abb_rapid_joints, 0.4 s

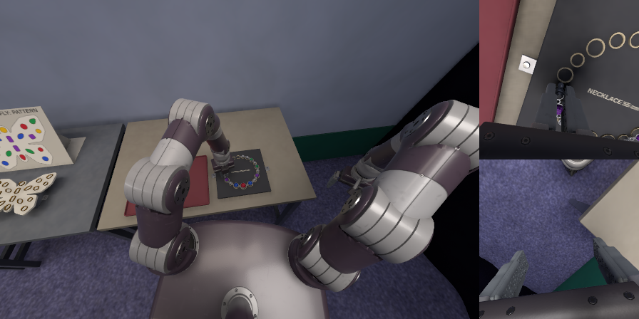R joints 37 18 27 110 0 26 -13, 327 -391 137, 0 1 -100, 43 91 0, 94. L joints -12 33 37 90 0 20 -144, 421 110 34, -1 0 -100, 41 -91 -1, 13. Torso joints 746. Base. Camera 13 4 790, 55 4 -83, 7 -100 0
T_ROB_R: MoveAbsJ [37.3,17.7,26.6,109.7,0.4,26.1,-12.5], vmax, fine, tool0;
T_ROB_R: g_MoveTo 94.0;
T_ROB_L: MoveAbsJ [-12.2,33.2,37.5,90.2,-0.1,19.6,-143.7], vmax, fine, tool0;
T_ROB_L: g_MoveTo 13.0;
Set_torso [746.2];
Set_base [0.0,0.0,0.0];

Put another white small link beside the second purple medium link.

T_ROB_L: MoveAbsJ [-12.2,34.0,37.8,89.8,-0.1,18.9,-143.7], vmax, fine, tool0;
T_ROB_L: g_MoveTo 9.2;
